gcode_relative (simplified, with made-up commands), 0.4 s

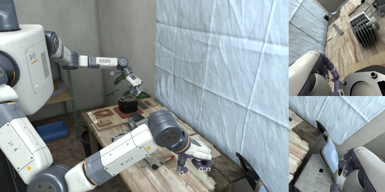R 648 -255 253, 4 1 -100, 92 40 5, 22, tips 16 21 107, 17 73 108, 6 44 74, -10 40 66, -22 39 60. L 452 556 126, 14 1 -99, -67 73 -9, 0, tips 18 -34 107, 20 -52 108, 7 -44 67, -10 -42 60, -22 -40 54. Base. Camera 499 -807 764, 0 91 -42, 100 -1 0

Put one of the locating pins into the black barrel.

T1 G91 G1 X0.0 Y0.0 Z0.0 A0.0 B0.0 C0.0 S22.6
T2 G91 G1 X0.6 Y-1.1 Z-5.6 A0.7 B-1.1 C0.3 S0.0
